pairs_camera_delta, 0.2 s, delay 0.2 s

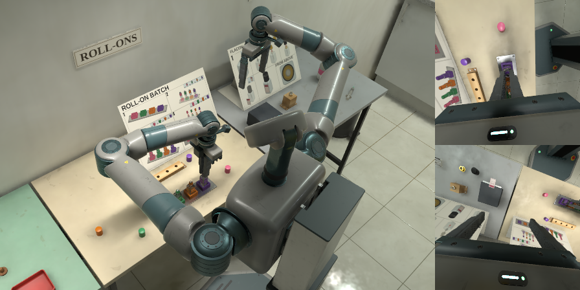R 139 -271 1678, -6 68 73, -63 54 -56, 128. L -51 104 1613, -6 69 73, 66 58 -49, 12. Base. Camera 2137, 6 -69 -72

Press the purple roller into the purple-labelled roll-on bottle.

R: position x=+0 y=+0 z=+1 | L: position x=+0 y=+4 z=+6 grip=-12 | base forward=+0 left=+0 turn_left=+0.0
